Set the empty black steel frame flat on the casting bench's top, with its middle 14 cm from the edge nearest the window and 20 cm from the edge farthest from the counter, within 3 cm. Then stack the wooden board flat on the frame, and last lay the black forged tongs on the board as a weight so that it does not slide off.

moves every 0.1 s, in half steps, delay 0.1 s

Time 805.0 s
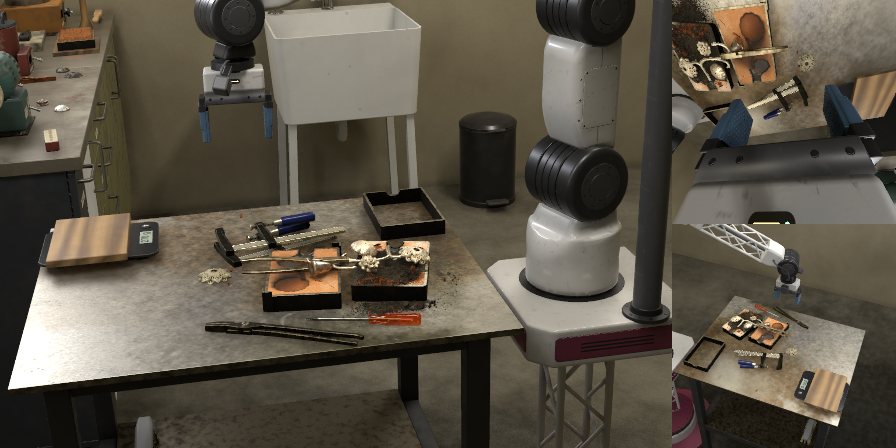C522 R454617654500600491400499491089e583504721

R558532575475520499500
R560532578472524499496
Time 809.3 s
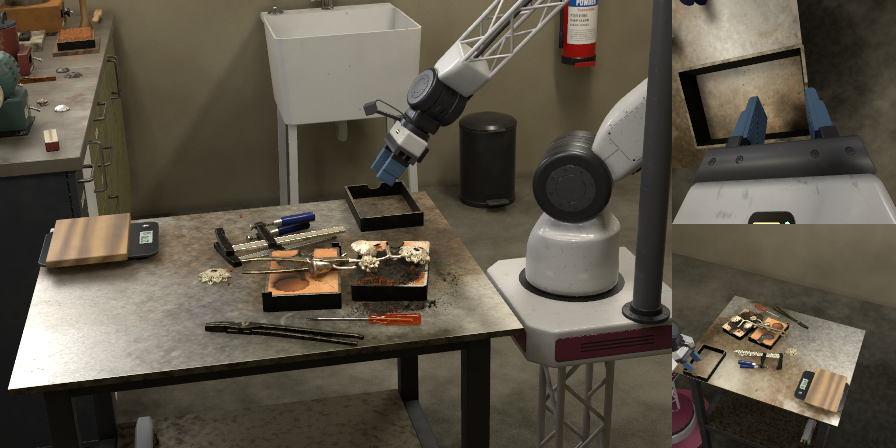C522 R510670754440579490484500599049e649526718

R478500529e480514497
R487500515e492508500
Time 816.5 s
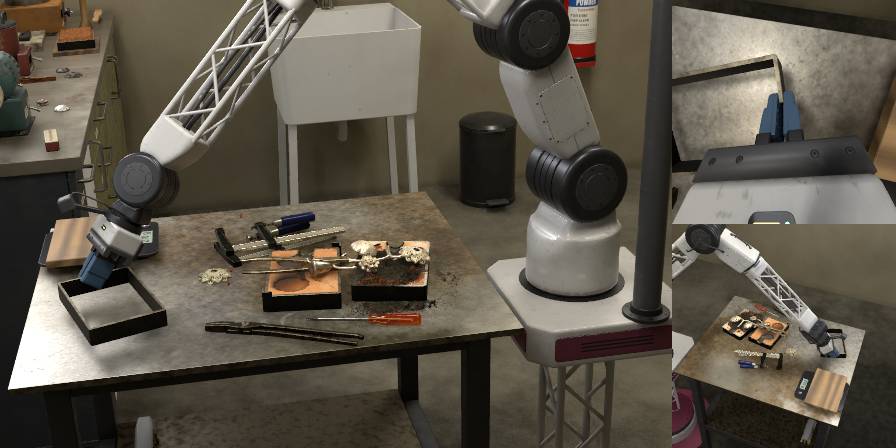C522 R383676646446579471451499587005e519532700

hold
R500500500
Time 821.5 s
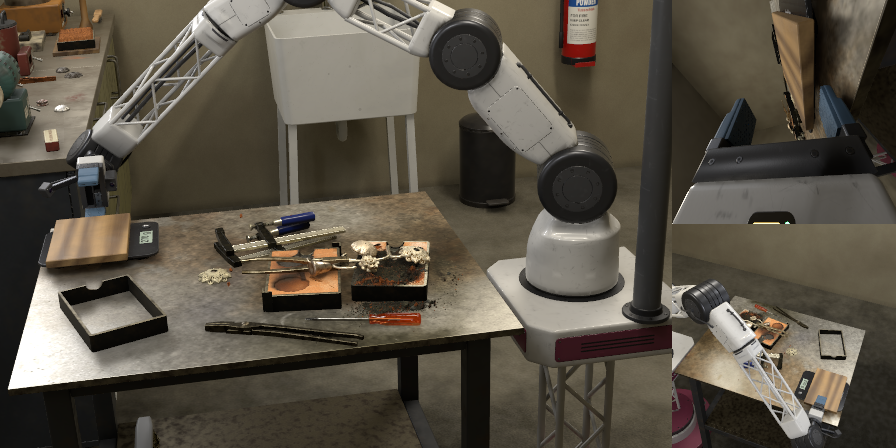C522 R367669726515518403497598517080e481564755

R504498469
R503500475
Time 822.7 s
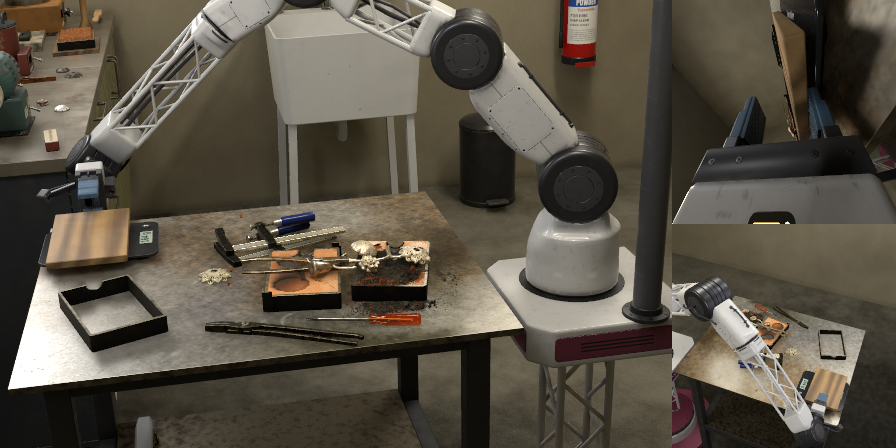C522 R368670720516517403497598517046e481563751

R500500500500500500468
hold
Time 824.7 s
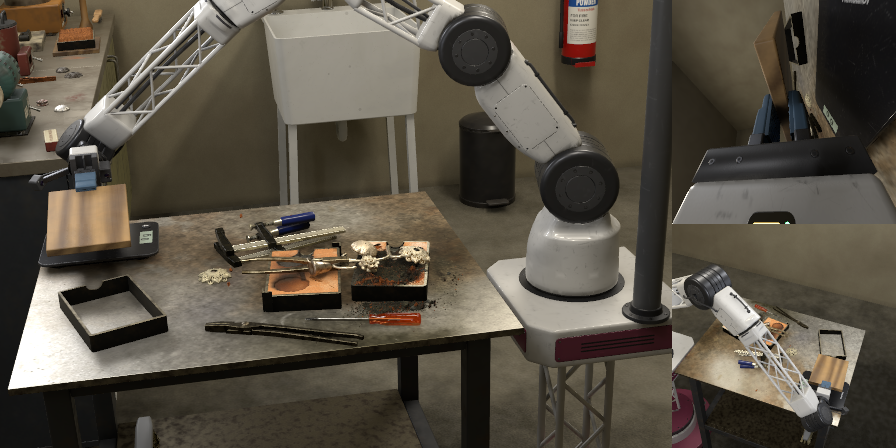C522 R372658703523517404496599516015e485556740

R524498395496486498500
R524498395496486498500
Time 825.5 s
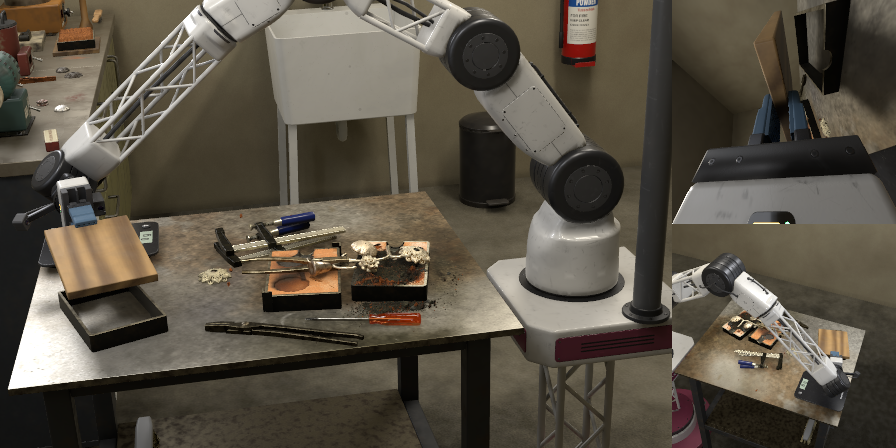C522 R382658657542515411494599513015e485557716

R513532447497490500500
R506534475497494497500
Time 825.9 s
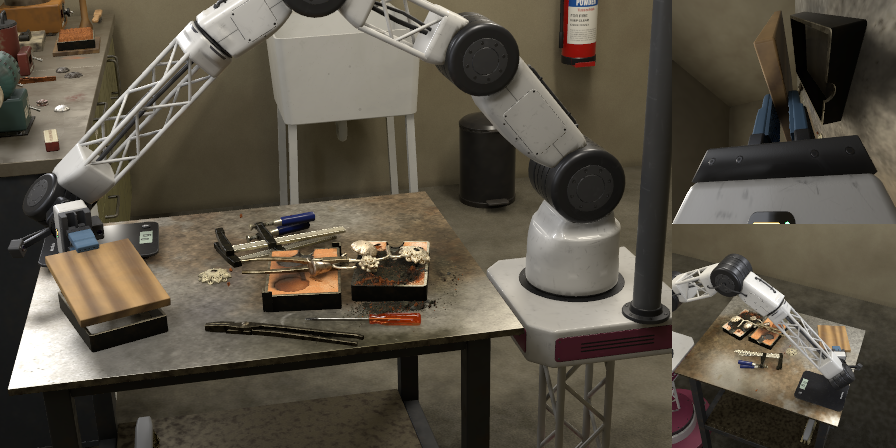C522 R385665647548514413493599512015e482562711

R500510503
hold
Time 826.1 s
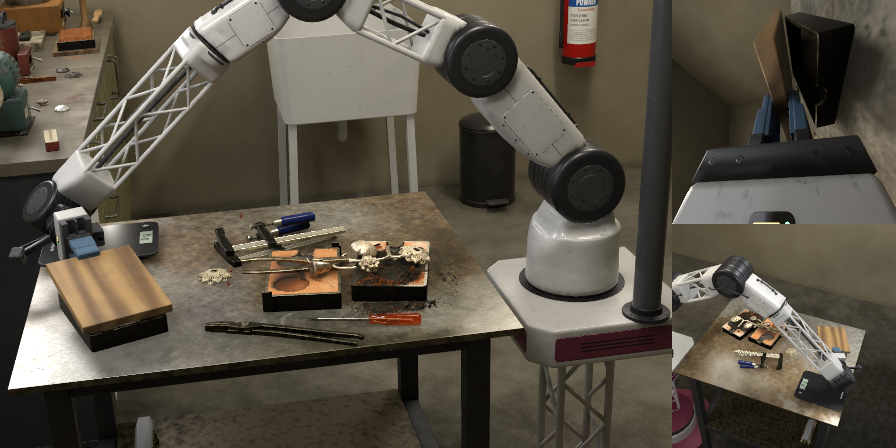C522 R385667647548514413493599512015e481563711

R500498500
hold
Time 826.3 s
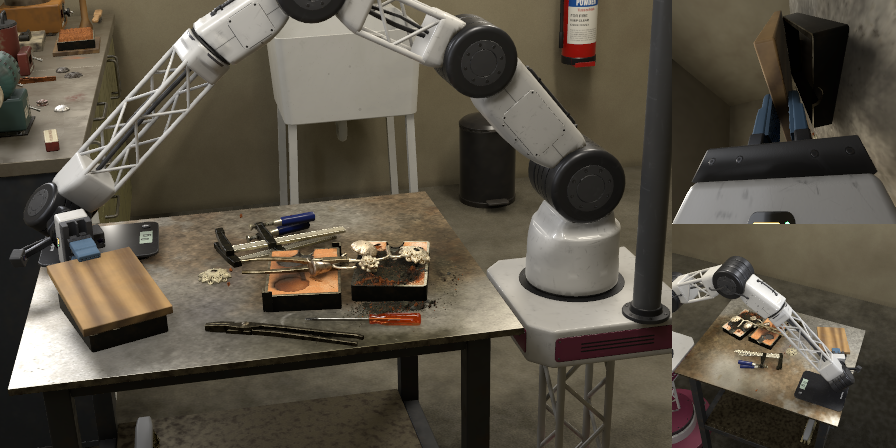C522 R385667648548514413493599512015e481563711

R500500500500500500540
R498500504500500500540
R496500507500500500540
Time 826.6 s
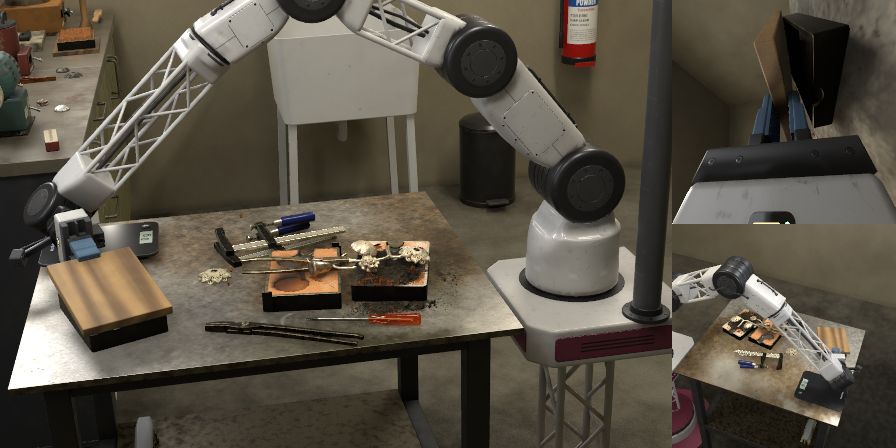C522 R385667648548514413493599512015e481563712

R497500506500500500540
R499500501500500500540
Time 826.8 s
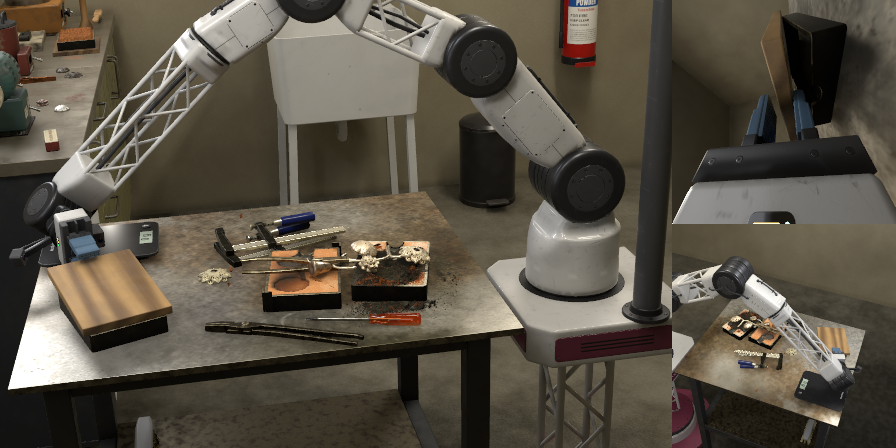C522 R384667648548514413493599512039e481563712

R500500500500500500540
R500498500500500500530
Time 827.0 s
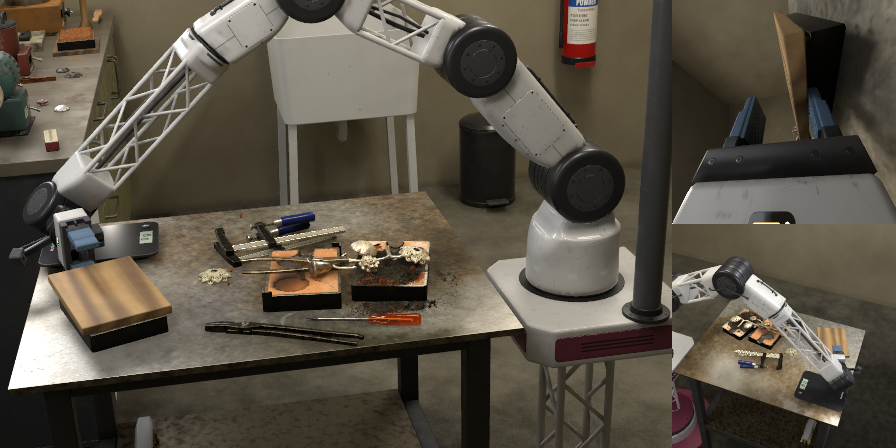C522 R384667648548514413493599512068e481563712

hold
R500500500
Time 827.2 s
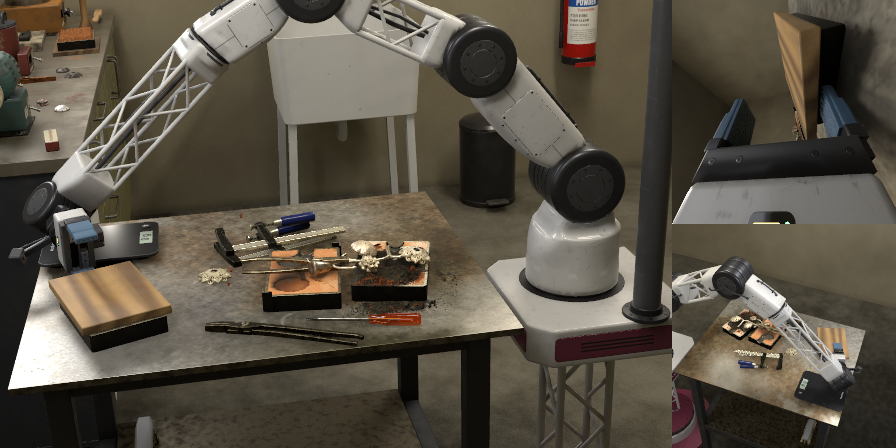C522 R384667649548514413493599512090e481563712

hold
hold
R490496518
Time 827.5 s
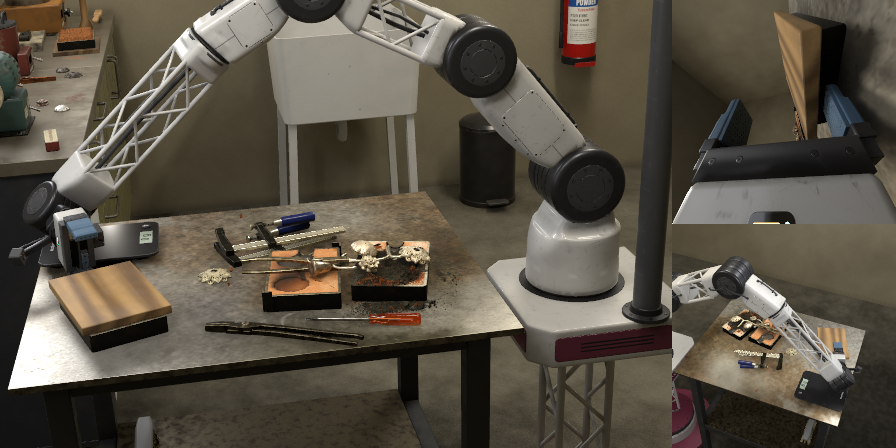C522 R384667649548514413493599512090e481563712

R481490535500502500500
R481472535504512507497
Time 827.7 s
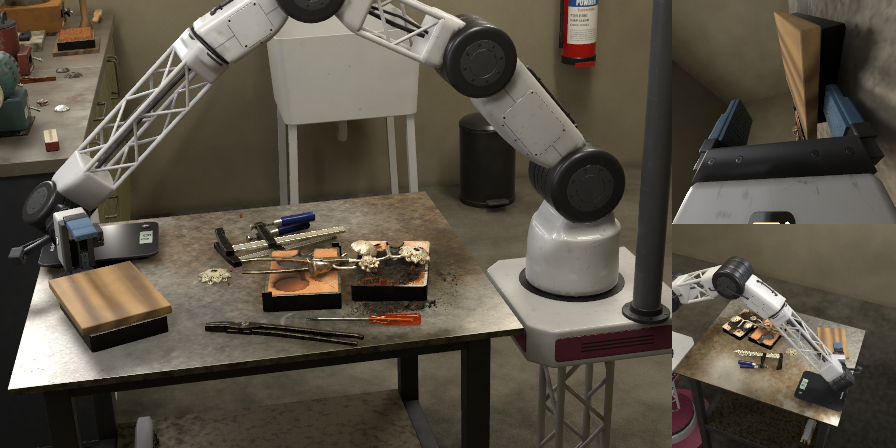C522 R383667651548514413493599512090e481563714

R488454522508522514500
R494444511509530519500
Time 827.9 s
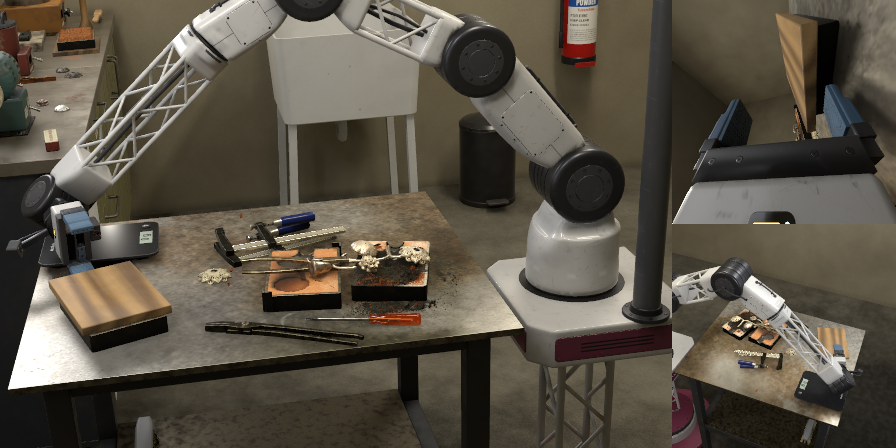C522 R381665654545516412492599514090e482561715

R503446503509532519500
R509450495511532517496
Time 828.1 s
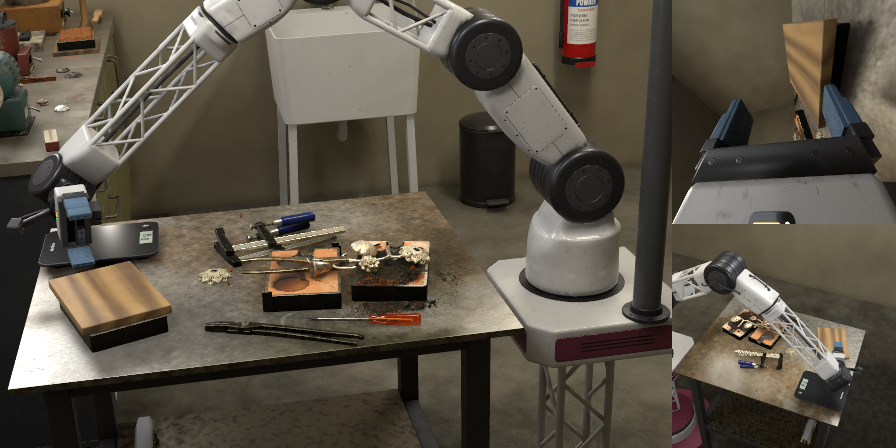C522 R380657655531523408486597519087e492550718

R514458489514532517494
R526468484515532516500
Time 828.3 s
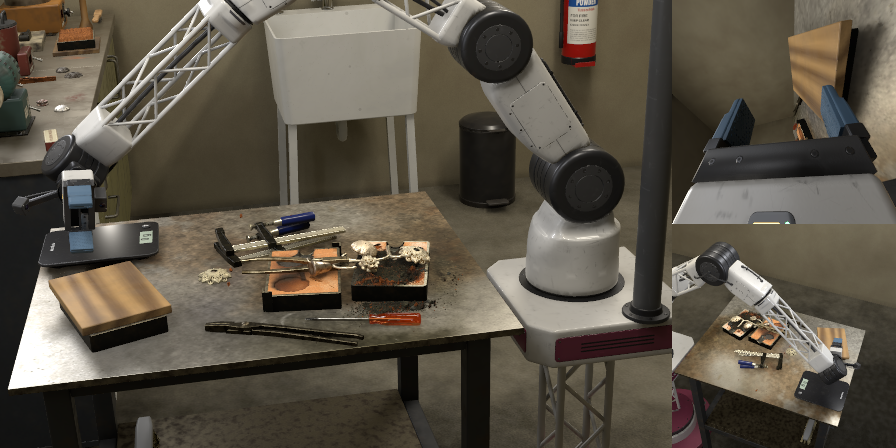C522 R382652654518528406482595525081e500543718

R536474477517532515497
R552486467518532513500
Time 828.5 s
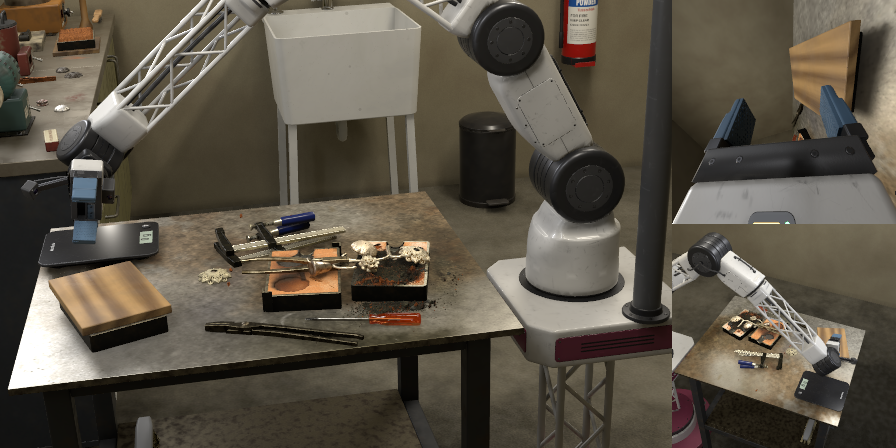C522 R384649653508533406481593531081e504540718

R565496458521532510497
R569504454524530511500
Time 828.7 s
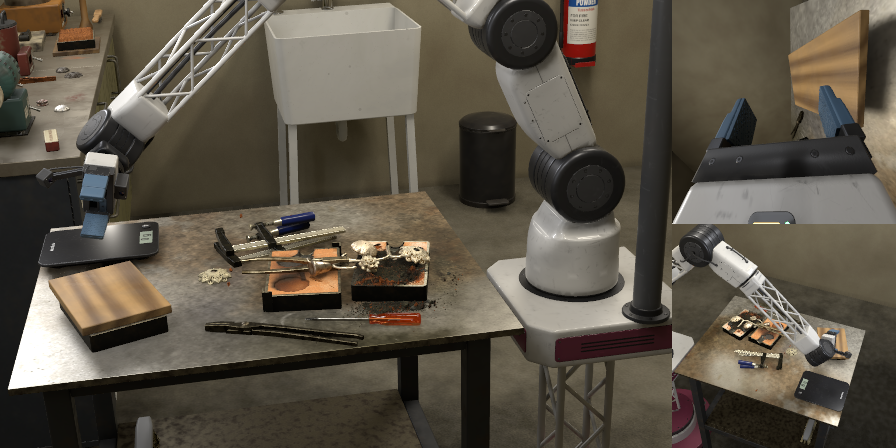C522 R391648648492541409481589542075e519530716

R569506454524528511496
R572508454524528511500
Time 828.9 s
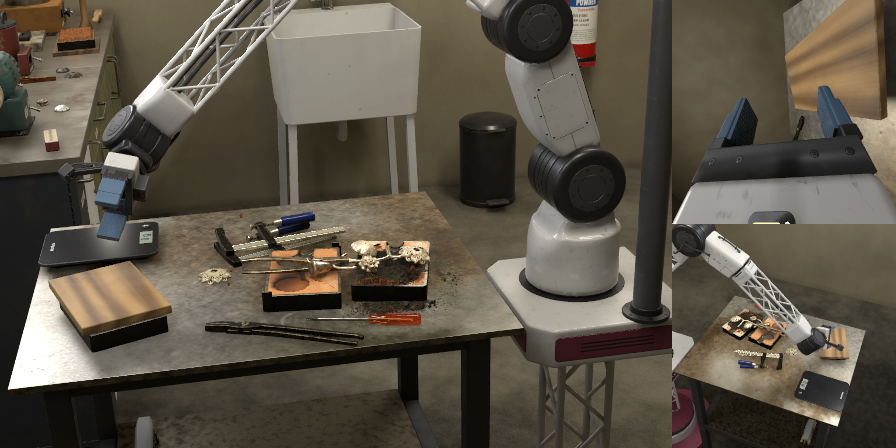C522 R398648644480548414482584551071e529525713

R573508455525528512497
R575508454527526511500
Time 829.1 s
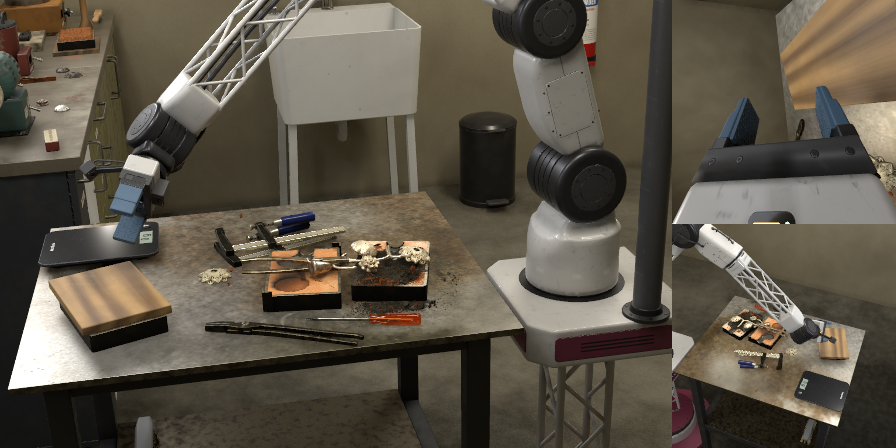C522 R406649638470554422485579560068e538520711

R576508452528524509497
R576510452529524511500
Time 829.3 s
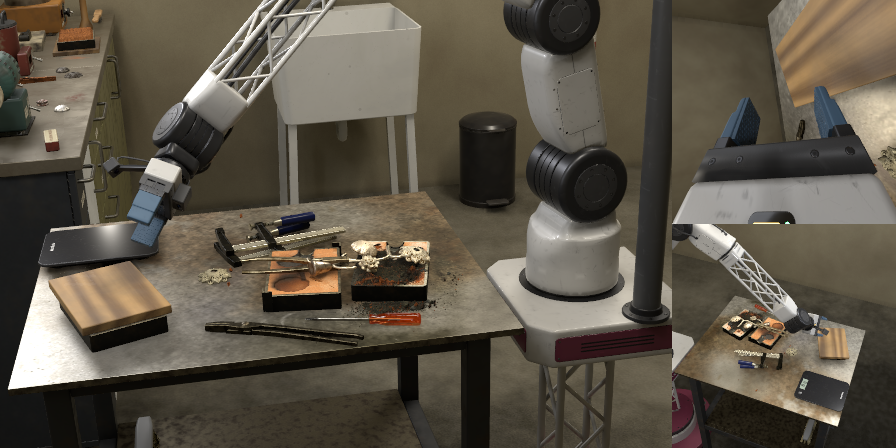C522 R414650633460560431488572569065e547517709

R578508454529522511497
R579506452531522509500
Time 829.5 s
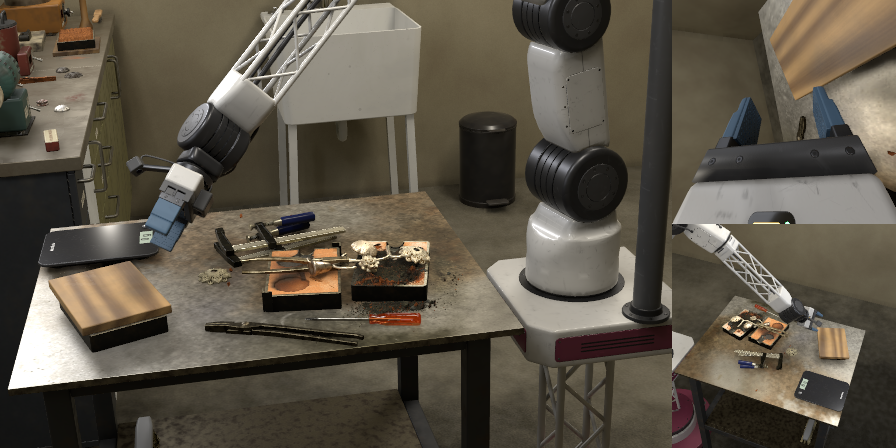C522 R420651630454564439491565575065e551516708

R579508452531520509496
R578510454534520509500
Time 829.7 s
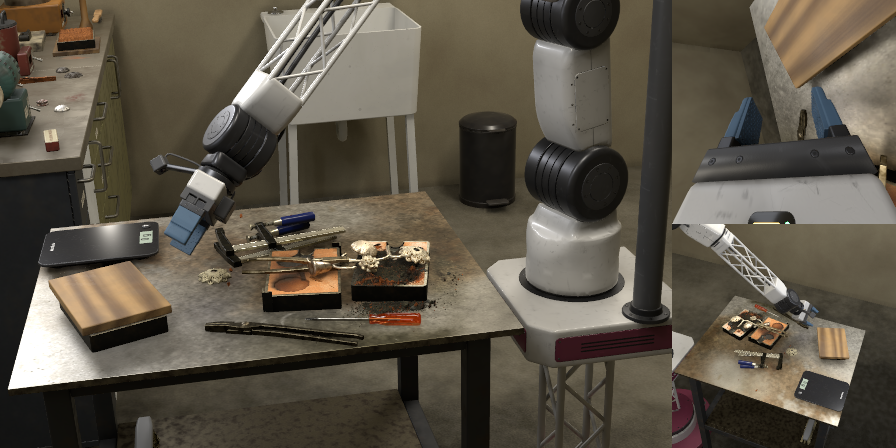C522 R429651625447569450495556582062e559514706

R575516457532520508497
R569524462534520507500
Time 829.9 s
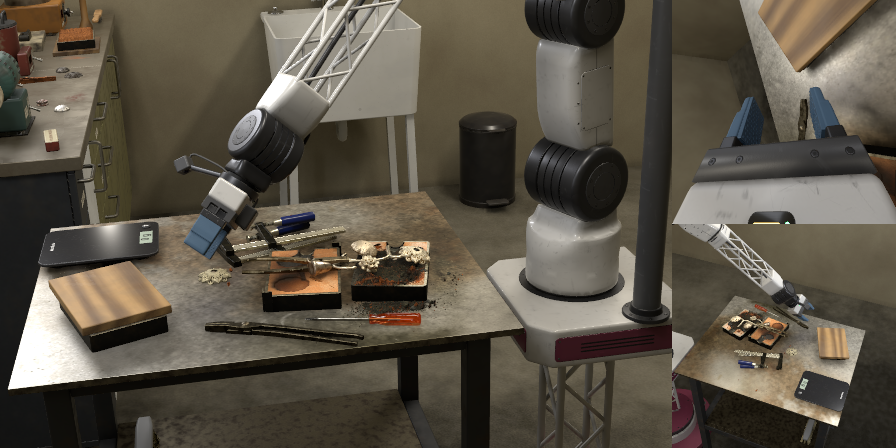C522 R439653618440573466501543590055e565512701

R560532468534518504500
R550542474532518502500
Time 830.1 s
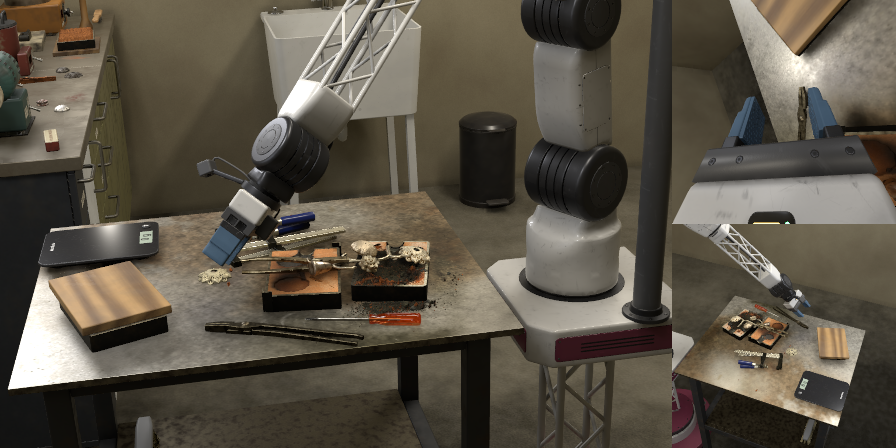C522 R446655615437575480507532595055e566511696

R542548480532518502495
R533550485531518501500
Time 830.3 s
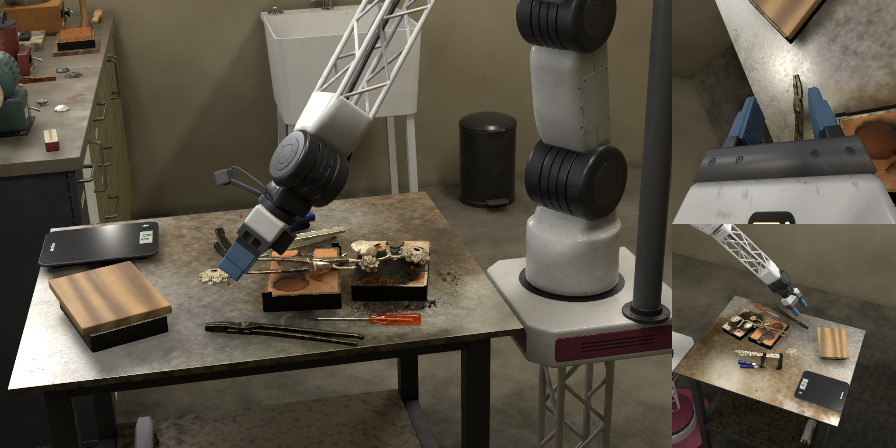C522 R451660612435576493513520597050e564513690

R526548489530516499500
R517538495521512499500
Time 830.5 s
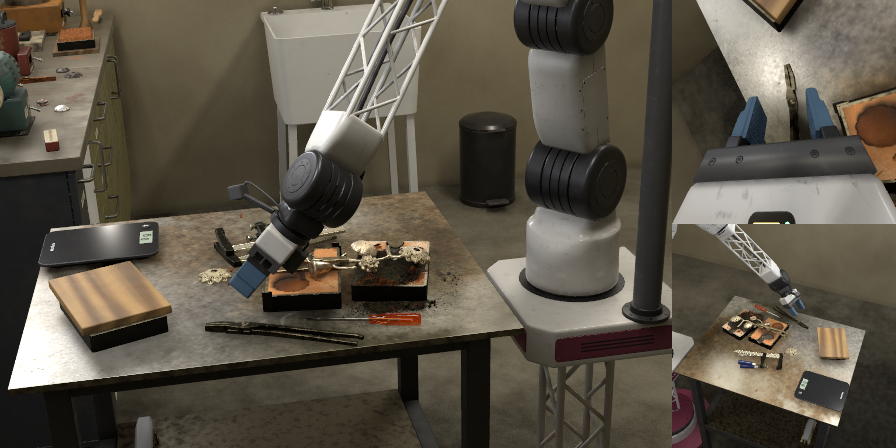C522 R454664611435576503518512598050e563514687

R509526497514508500500
R504514499
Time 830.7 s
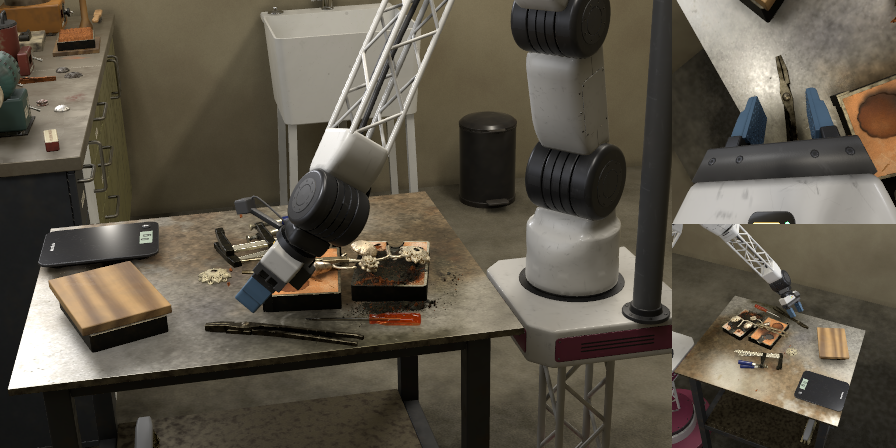C522 R456669610435575513523503597050e561516682

hold
hold
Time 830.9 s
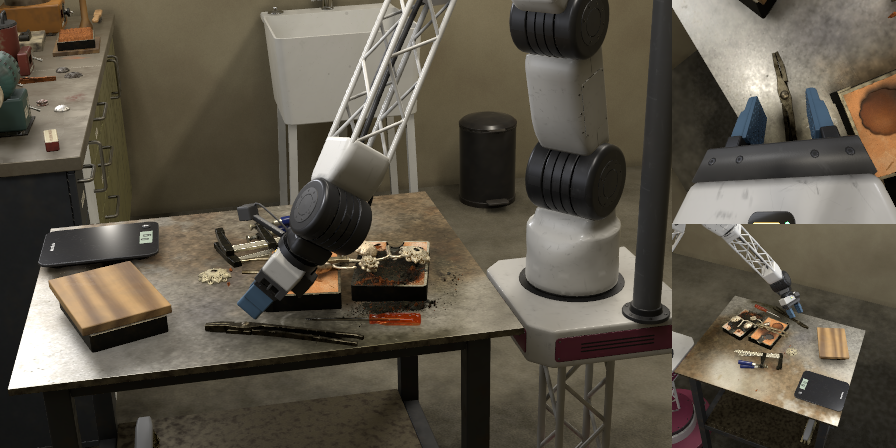C522 R457670610435575516524500597050e560518680

hold
hold
R497514500500500500491
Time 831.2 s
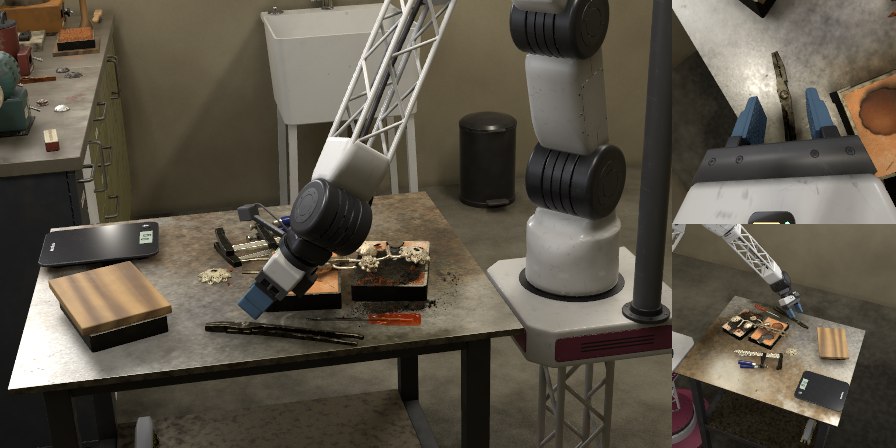C522 R457670610435575516524500597050e560517680

R496528498500500500488
R496534498
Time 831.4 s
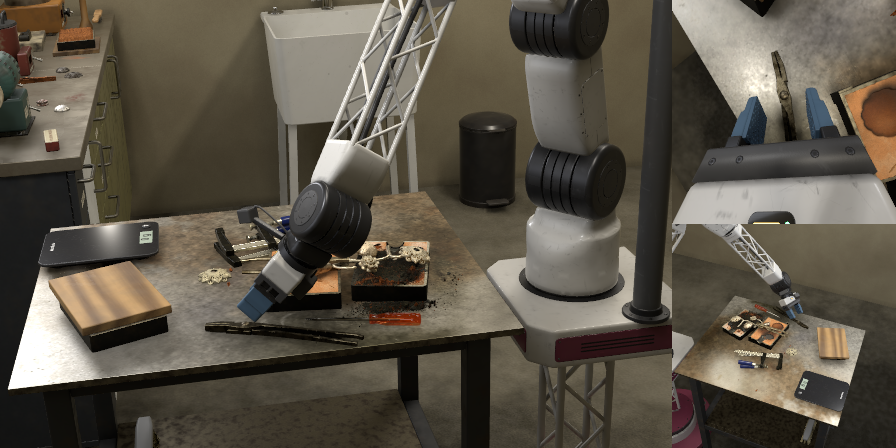C522 R456673610435575516524500597050e559519678

R496532498
R499528499
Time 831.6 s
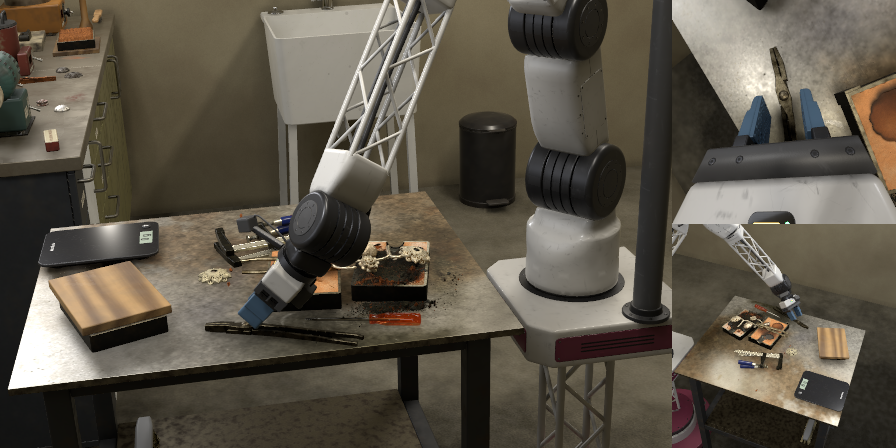C522 R456677610435575516524500597038e557520677

R500522500
R500512500
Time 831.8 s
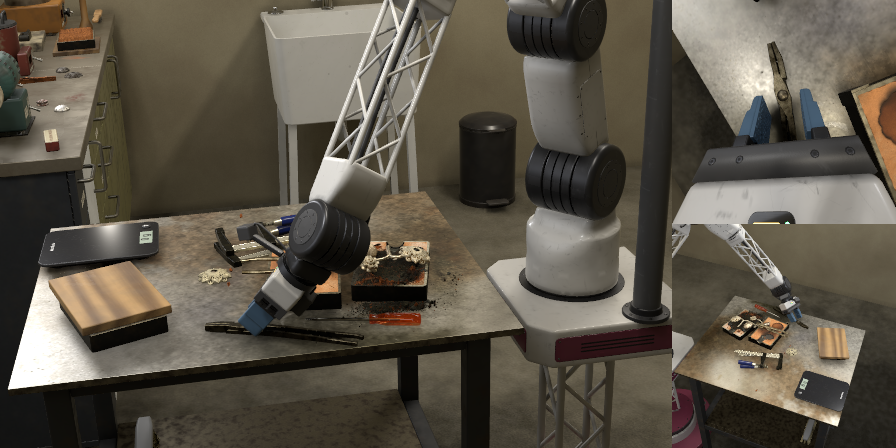C522 R456679610435575516524500597038e556521676

hold
hold
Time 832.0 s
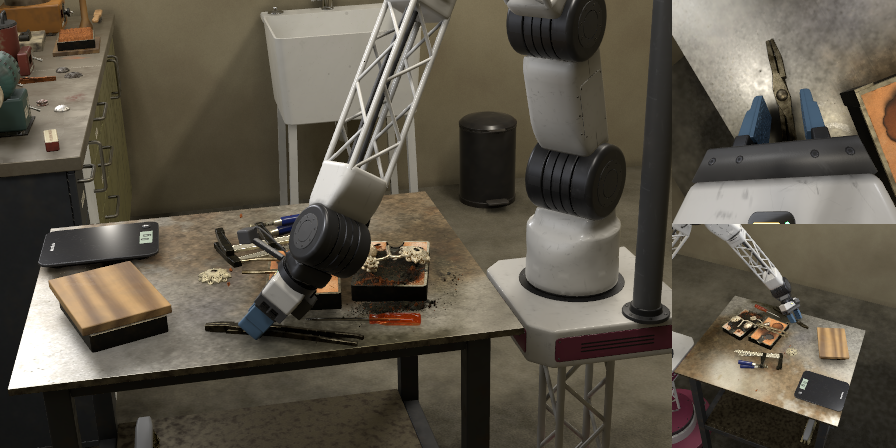C522 R456680610435575516524500597038e555522675

R500500500500500500462
hold
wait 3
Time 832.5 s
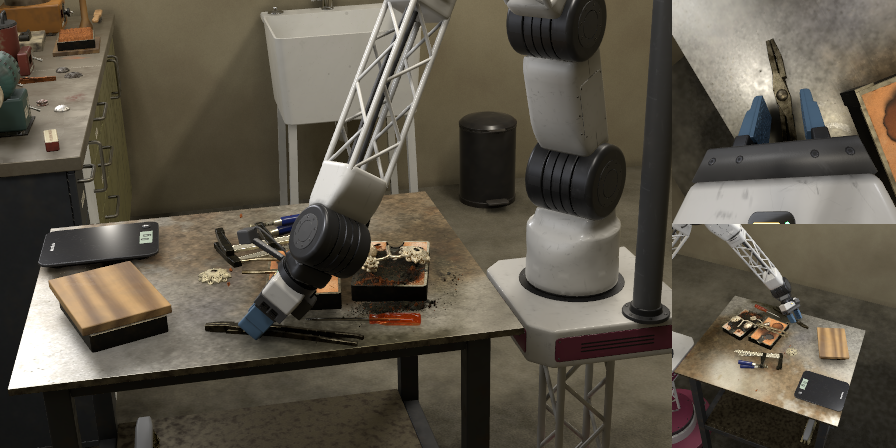C522 R456680610435575516524500597026e555522675

hold
hold
